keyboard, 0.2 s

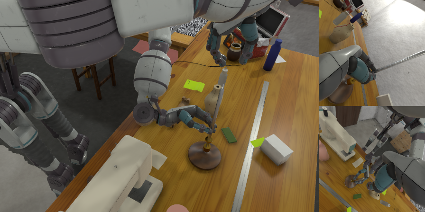R 209 353 547, 24 97 2, -95 23 23, 32, tips 21 32 153, 30 84 154, 6 85 155. L 201 654 554, 74 0 -68, -67 -15 -73, 7, tips 21 -43 153, 30 -69 154, 6 -73 155. Base. Camera 1602, 2 70 71, 100 -3 0

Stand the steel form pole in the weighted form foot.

R> x1 L> f5 x7
